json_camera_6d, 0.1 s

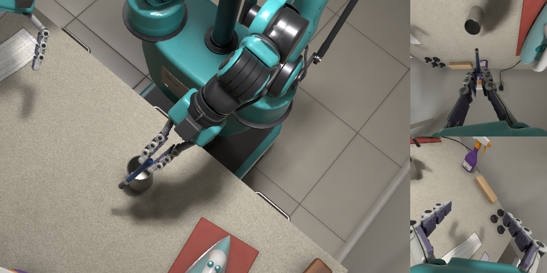R -391 -139 1068, -25 91 32, -90 -10 -42, 116. L -97 42 1023, -62 54 57, 70 71 9, 10. Camera 2080, 10 -35 -93
{"right": {"position": [-0.391, -0.139, 1.068], "rotation": [0.353, 0.398, -0.847, -0.900, -0.102, -0.423], "gripper": 0.116}, "left": {"position": [-0.097, 0.042, 1.023], "rotation": [0.355, -0.456, 0.816, 0.704, 0.705, 0.088], "gripper": 0.010}}

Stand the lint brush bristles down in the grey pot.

{"right": {"position": [-0.391, -0.139, 1.068], "rotation": [0.353, 0.398, -0.847, -0.900, -0.103, -0.423], "gripper": 0.116}, "left": {"position": [-0.108, 0.027, 1.027], "rotation": [0.428, -0.564, 0.706, 0.786, 0.618, 0.017], "gripper": 0.000}}
